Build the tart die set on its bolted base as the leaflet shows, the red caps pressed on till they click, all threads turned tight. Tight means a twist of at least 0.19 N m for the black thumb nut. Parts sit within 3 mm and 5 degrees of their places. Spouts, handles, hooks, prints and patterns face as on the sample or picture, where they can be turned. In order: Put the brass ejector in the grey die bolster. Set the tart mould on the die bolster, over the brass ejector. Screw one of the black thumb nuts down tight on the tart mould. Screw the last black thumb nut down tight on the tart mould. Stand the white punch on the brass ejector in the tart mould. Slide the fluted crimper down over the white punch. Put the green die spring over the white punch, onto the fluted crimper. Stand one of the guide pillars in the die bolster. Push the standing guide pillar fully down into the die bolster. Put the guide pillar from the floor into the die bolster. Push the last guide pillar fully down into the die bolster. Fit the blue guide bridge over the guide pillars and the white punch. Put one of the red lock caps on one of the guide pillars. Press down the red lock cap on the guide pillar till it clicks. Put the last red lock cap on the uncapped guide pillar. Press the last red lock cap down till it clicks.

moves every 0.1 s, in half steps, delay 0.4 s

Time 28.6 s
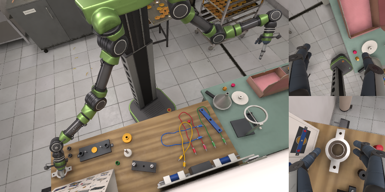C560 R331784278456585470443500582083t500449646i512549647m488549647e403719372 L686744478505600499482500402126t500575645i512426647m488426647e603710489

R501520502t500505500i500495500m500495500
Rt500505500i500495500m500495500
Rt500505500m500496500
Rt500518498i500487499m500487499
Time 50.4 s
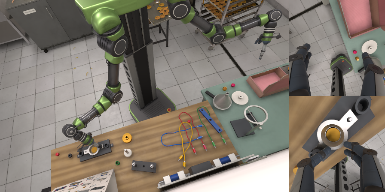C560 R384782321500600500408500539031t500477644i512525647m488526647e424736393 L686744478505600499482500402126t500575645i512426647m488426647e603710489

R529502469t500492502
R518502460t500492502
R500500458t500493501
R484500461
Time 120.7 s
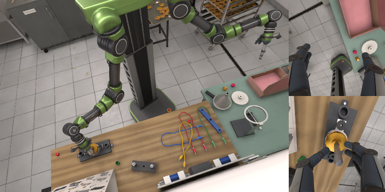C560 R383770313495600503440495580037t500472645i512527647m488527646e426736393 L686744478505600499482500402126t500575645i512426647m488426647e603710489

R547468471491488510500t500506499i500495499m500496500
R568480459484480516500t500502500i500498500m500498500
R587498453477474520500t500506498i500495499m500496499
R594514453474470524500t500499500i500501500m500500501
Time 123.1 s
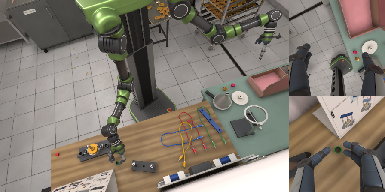C560 R426782292476580445408500539032t500475645i512524646m488524646e444741414 L686744478505600499482500402126t500575645i512426647m488426647e603710489

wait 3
R497508499
R497518499
R497528499
R497532499
R498534501
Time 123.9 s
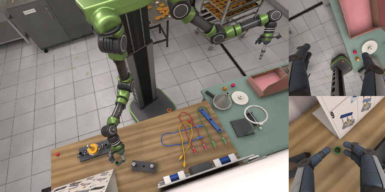C560 R426782292476580445408500539032t500475645i512524646m488524646e444741414 L686744478505600499482500402126t500575645i512426647m488426647e603710489

R498532501t500503500i500497500m500497500
R498528501t500504500i500496500m500496500
R498524501t500504500
Rt500504500i500496500m500496500
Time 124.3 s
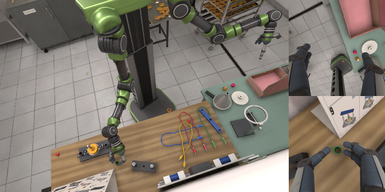C560 R426786291476580445408500539032t500475645i512524646m488524646e443741413 L686744478505600499482500402126t500575645i512426647m488426647e603710489

Rt500504500i500496500m500496500
Rt500504500i500496500m500496500
Rt500499500i500496500m500501500
Rt500501500i500499500m500499500
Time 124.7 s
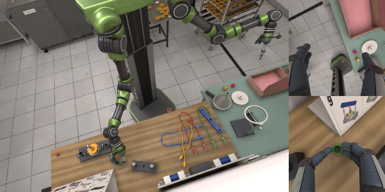C560 R426791291476580445408500539025t500479645i512521646m488521646e443741413 L686744478505600499482500402126t500575645i512426647m488426647e603710489

Rt500505498i500497499m500497499
Rt500509497i500495498m500494498
Rt500507498i500496499m500495499
Ri500496498
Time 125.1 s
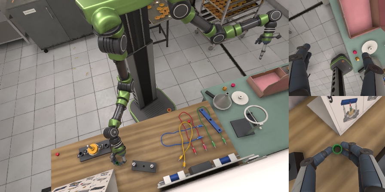C560 R426792291476580445408500539020t500481645i512518647m488519647e443741413 L686744478505600499482500402126t500575645i512426647m488426647e603710489

Ri500495498
Rm500495498
Rt500506498
hold
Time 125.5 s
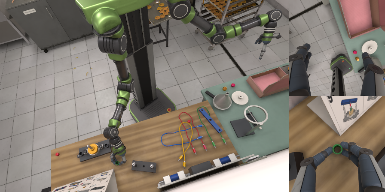C560 R426792291476580445408500539018t500483645i512517646m488518646e443741413 L686744478505600499482500402126t500575645i512426647m488426647e603710489

hold
R497498499t500507498m500495499
R496490501
R491470503i500494498m500494498
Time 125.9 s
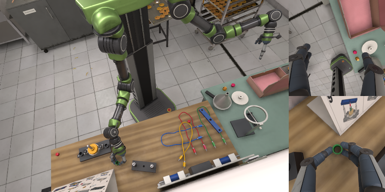C560 R426792292476580445408500539018t500483645i512517646m488518646e443741413 L686744478505600499482500402126t500575645i512426647m488426647e603710489

R484448508
R469418515
R453396523
R436384530t500508497i500493498
R426384536m500494498
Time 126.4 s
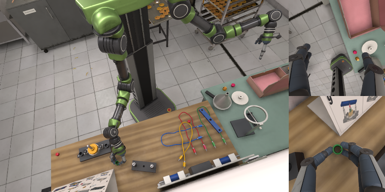C560 R426790292476580445408500539017t500483645i512517646m488518646e444741413 L686744478505600499482500402126t500575645i512426647m488426647e603710489

R415392542
R406402547
R395416551
R387430554
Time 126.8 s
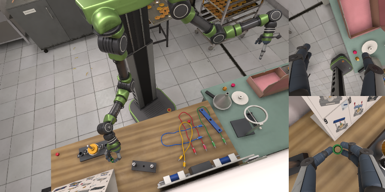C560 R420775295477580445408500539017t500483645i512517646m488517646e443741414 L686744478505600499482500402126t500575645i512426647m488426647e603710489

R385450554
R391470552
R413490543
R439504532
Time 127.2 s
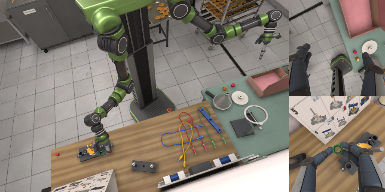C560 R405758302477580445408500539017t500483645i512517646m488517646e442741412 L686744478505600499482500402126t500575645i512426647m488426647e603710489

R465508516
hold
hold
hold
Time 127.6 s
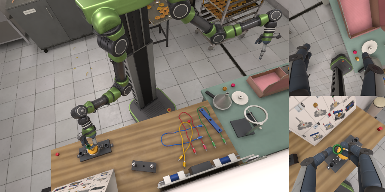C560 R388752311477580444408500539017t500483645i512517646m488517646e437740409 L686744478505600499482500402126t500575645i512426647m488426647e603710489

hold
hold
hold
R497506503498500501500
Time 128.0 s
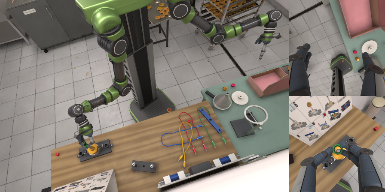C560 R383752313476580445408500539017t500483645i512517646m488517646e436740408 L686744478505600499482500402126t500575645i512426647m488426647e603710489

R498514505
R498520505
R497522503
R498528501
R498534501
R498544501
R496552501
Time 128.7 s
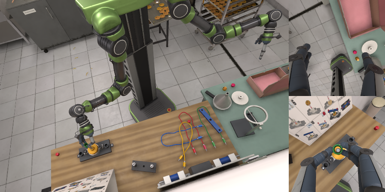C560 R383755314476579444408500539017t500483645i512517646m488517646e437740409 L686744478505600499482500402126t500575645i512426647m488426647e603710489

R496558501
R496558501
R498550501
R498540501
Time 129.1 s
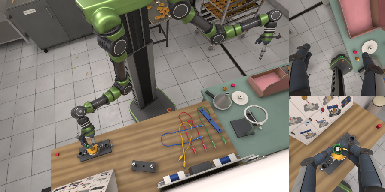C560 R383761314476579444408500539017t500483645i512517646m488517646e438741411 L686744478505600499482500402126t500575645i512426647m488426647e603710489

R498526501
hold
hold
hold
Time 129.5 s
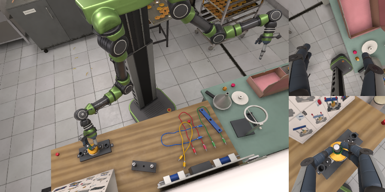C560 R383770314476579444408500539017t500483645i512517646m488517646e440741412 L686744478505600499482500402126t500575645i512426647m488426647e603710489

R498500501t500505498i500494498m500495499
R498498501t500502500i500498500m500498500
Rt500499500i500501500m500501500
Rt500498500i500502500m500502500
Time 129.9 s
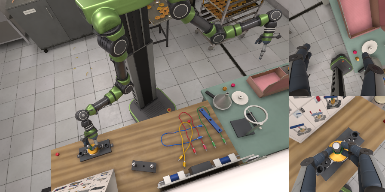C560 R383772314476579444408500539017t500483645i512517646m488517646e440741413 L686744478505600499482500402126t500575645i512426647m488426647e603710489

R497496499t500497500i500503500m500503500
R497494499t500496500i500504500m500504500
R496480501
R496464501t500497500i500503500
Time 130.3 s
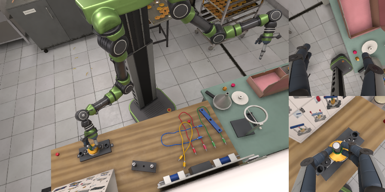C560 R383772314476579444408500539019t500482645i512518647m488518646e440741413 L686744478505600499482500402126t500575645i512426647m488426647e603710489

R496434501t500497500m500502500
R498414501
R500416500
R509430501498500501500
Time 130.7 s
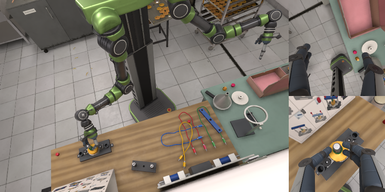C560 R383770313476579444408500539027t500478645i512522647m488522646e440741412 L686744478505600499482500402126t500575645i512426647m488426647e603710489

R535448503494498502500
R567458504489494504500
R600474501483490506500
R623486494475486508500
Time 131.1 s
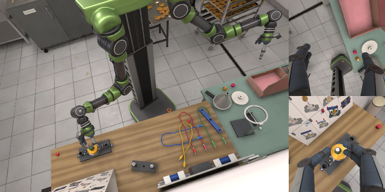C560 R383757314476579444408499539031t500475645i512523647m488523646e438741410 L686744478505600499482500402126t500575645i512426647m488426647e603710489

R633504488474484509500
R636518483471482508500
R632530478471482508500
R628540473470482506500
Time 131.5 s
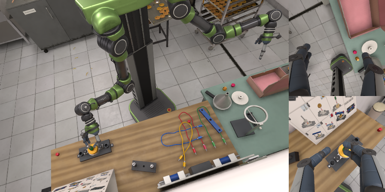C560 R395751313476575438407499536031t500475645i512523647m488524646e442741414 L686744478505600499482500402126t500575645i512426647m488426647e603710489

R625548470470484506500
R624554466470484506500
R621560465472484505500
R618564461476486504500
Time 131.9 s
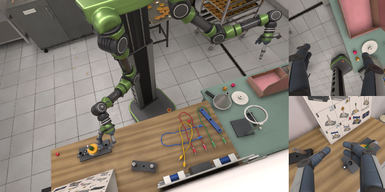C560 R418753310479563425404499527031t500475645i512523647m488524646e451740429 L686744478505600499482500402126t500575645i512426647m488426647e603710489

R609566460484490501500
R596562460
R572550464496496499500
R548536473
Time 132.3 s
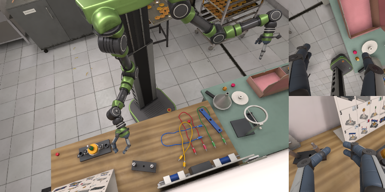C560 R439761304484549414402499518031t500475645i512523647m488524646e450738439 L686744478505600499482500402126t500575645i512426647m488426647e603710489

R525520485
hold
hold
hold
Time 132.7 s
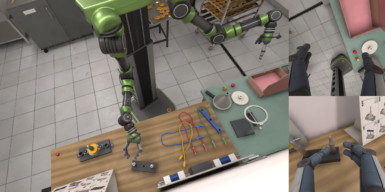C560 R455771297486544411401500515031t500475645i512523647m488524646e445739436 L686744478505600499482500402126t500575645i512426647m488426647e603710489

hold
hold
hold
R498508488
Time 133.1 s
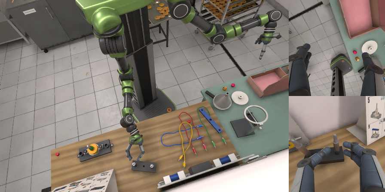C560 R458773296487544411401500515031t500475645i512523647m488524646e444740434 L686744478505600499482500402126t500575645i512426647m488426647e603710489

R497516478
R496522470
R495522466t500504500i500496500m500496500
R494520470i500495500m500495500
R493516475t500504500i500495500
R495512485t500504500i500495500m500495500
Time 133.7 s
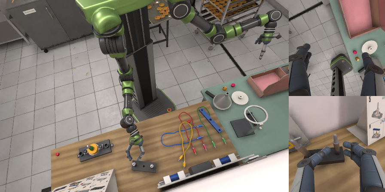C560 R458774294487544411401500515031t500475645i512523647m488524646e444740433 L686744478505600499482500402126t500575645i512426647m488426647e603710489

Rt500504500i500495500m500495500
Rt500504500i500495500m500495500
Rt500504500i500495500m500495500
Rt500502500i500495500m500499500
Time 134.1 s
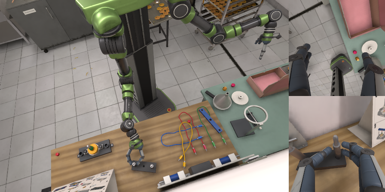C560 R457777289487544411401500515023t500479645i512519647m488520646e444741427 L686744478505600499482500402126t500575645i512426647m488426647e603710489

Rt500505498i500496498m500496498
Rt500517492i500487494m500487494
Rt500527485i500479489m500478490
Rt500529483i500477488m500476489
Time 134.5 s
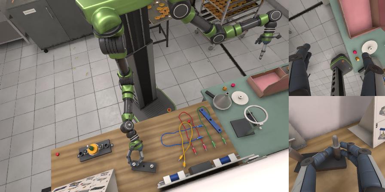C560 R457778288487544411401500515015t500483645i512515647m488515647e444741426 L686744478505600499482500402126t500575645i512426647m488426647e603710489

Rm500476489
Rt500526485i500477488
Rt500526486
Ri500476488m500475488
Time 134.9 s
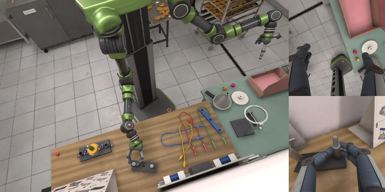C560 R457778288487544411401500515011t500485644i512513646m488514646e444741426 L686744478505600499482500402126t500575645i512426647m488426647e603710489

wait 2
R497496499
R497490499
R497474499
R496460499
R492454501
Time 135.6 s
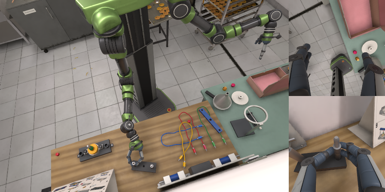C560 R457778288487544411401500515010t500486643i512513646m488514646e444741426 L686744478505600499482500402126t500575645i512426647m488426647e603710489

R484454501
R456454500
R424454501
R392454501
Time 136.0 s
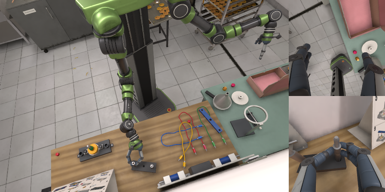C560 R457774288487544411401500515010t500486643i512513646m488514646e444741426 L686744478505600499482500402126t500575645i512426647m488426647e603710489

R374454503
R365456507
R361458508
R358462511
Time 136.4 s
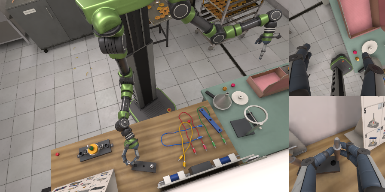C560 R449767288487544411401500514010t500486643i512512646m488514646e445741427 L686744478505600499482500402126t500575645i512426647m488426647e603710489

R358464511
R357470515
R358472517
R355478522t500525487
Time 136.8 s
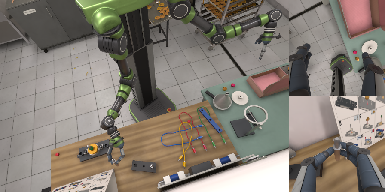C560 R427759289487544411401500514010t500486643i512512646m488514646e447741423 L686744478505600499482500402126t500575645i512426647m488426647e603710489

R357482526
R356492531
R360500536
R364514543
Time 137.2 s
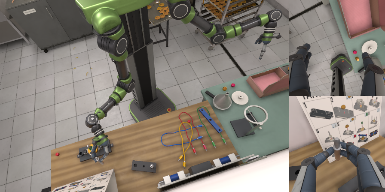C560 R404754292487544411401500514010t500486643i512512646m488514646e443741415 L686744478505600499482500402126t500575645i512426647m488426647e603710489

R372528551
R392550554
R417564554
R449564541
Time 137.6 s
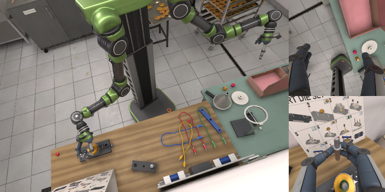C560 R380753297487544411401500514010t500486643i512512646m488514646e434740408 L686744478505600499482500402126t500575645i512426647m488426647e603710489

R474552528
R490530514
hold
R499504503
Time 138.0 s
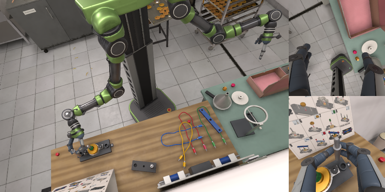C560 R363762305487544411401500514010t500486643i512512646m488514646e426738405 L686744478505600499482500402126t500575645i512426647m488426647e603710489

hold
hold
hold
hold
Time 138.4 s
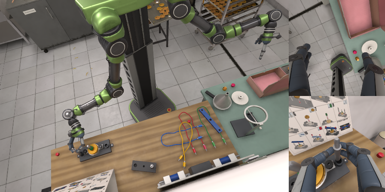C560 R361767308487544411401499514010t500486643i512512646m488514646e424738405 L686744478505600499482500402126t500575645i512426647m488426647e603710489

R498498501504500501500
R497500499510500503500
R497500497516500505500
R499502496521500505500t500524488i500476487m500474487
R499504498518500504500
R499510498
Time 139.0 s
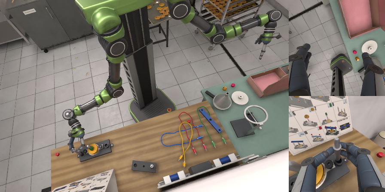C560 R361767308487544411401499515010t500486643i512512646m488514646e424738405 L686744478505600499482500402126t500575645i512426647m488426647e603710489

R498512501
R496514501
R497514503
R499514503
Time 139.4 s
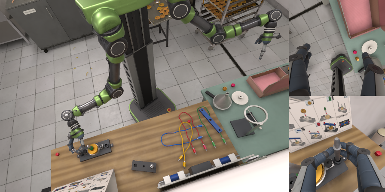C560 R361768307485553416401495514010t500486643i512512646m488514646e424738404 L686744478505600499482500402126t500575645i512426647m488426647e603710489

R499516503
R501522502
R498526501
R498530501
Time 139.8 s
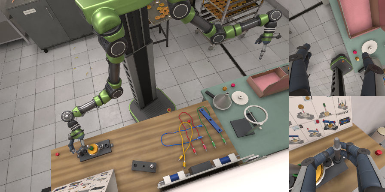C560 R361770307485554417401494514010t500486643i512512646m488514646e423738403 L686744478505600499482500402126t500575645i512426647m488426647e603710489

R498532501
R500534500t500527485i500478489m500477489
R500536500
R499532498i500485493m500475489
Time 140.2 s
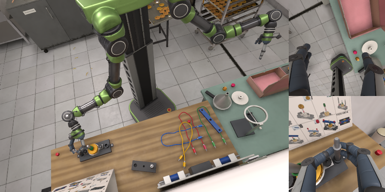C560 R361770307485553417401494514010t500486643i512512646m488514646e423738403 L686745478505600499482500402126t500575645i512426647m488426647e603710489

R498518501t500514492i500489495m500486494
R499514503t500513493i500488495
R499512504t500490508i500505505m500505505
R499510503t500491508m500504505
